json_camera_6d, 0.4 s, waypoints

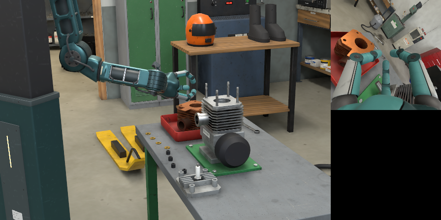R 90 -84 1813, 74 1 67, 67 -10 -74, 24, tips 0 -20 152, 18 10 153, -17 10 153. Base. Camera 664, -3 -95 -30
{"arm": {"position": [0.090, -0.084, 1.813], "rotation": [-0.058, -0.995, 0.078, 0.671, -0.097, -0.735], "gripper": 0.024, "thumb": [0.000, -0.020, 0.152], "index": [0.018, 0.010, 0.153], "middle": [-0.017, 0.010, 0.153]}, "base": [0.000, 0.000, 0.000]}

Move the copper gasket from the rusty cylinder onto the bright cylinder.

{"arm": {"position": [0.042, -0.036, 1.859], "rotation": [-0.398, -0.916, 0.056, 0.615, -0.311, -0.725], "gripper": 0.024, "thumb": [0.000, -0.020, 0.152], "index": [0.018, 0.010, 0.153], "middle": [-0.018, 0.010, 0.153]}, "base": [0.000, 0.000, 0.000]}
